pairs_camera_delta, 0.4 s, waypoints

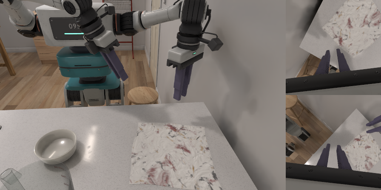R -77 -70 633, 38 69 61, 61 31 -73, 24. L 127 -3 605, -2 83 56, -69 40 -61, 24. Camera 453, 1 -83 -55

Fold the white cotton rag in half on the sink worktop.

R: position x=+54 y=+86 z=-2 rotation rx=+8.6 ry=+28.1 rz=+6.8 | L: position x=+64 y=+51 z=-1 rotation rx=-0.3 ry=-17.2 rz=-12.0
